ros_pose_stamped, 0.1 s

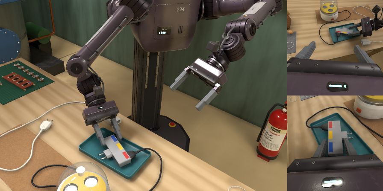R 570 -369 34, 81 20 -55, 23 -97 -1, 48. L 610 -141 196, 23 -77 -60, -96 -29 0, 110. Camera 1228 -500 671, -78 28 -57, 30 95 5
right_pose: {position: {x: 0.5703, y: -0.3685, z: 0.0337}, orientation: {x: -0.876, y: -0.100, z: -0.468, w: 0.058}}
right_gripper: {position: 0.0479}
left_pose: {position: {x: 0.6102, y: -0.1410, z: 0.1962}, orientation: {x: 0.717, y: -0.534, z: 0.361, w: 0.267}}
left_gripper: {position: 0.1098}

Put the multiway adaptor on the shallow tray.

right_pose: {position: {x: 0.5549, y: -0.3722, z: 0.0677}, orientation: {x: -0.876, y: -0.100, z: -0.468, w: 0.058}}
left_pose: {position: {x: 0.6099, y: -0.1406, z: 0.1965}, orientation: {x: 0.716, y: -0.534, z: 0.362, w: 0.267}}
left_gripper: {position: 0.1100}
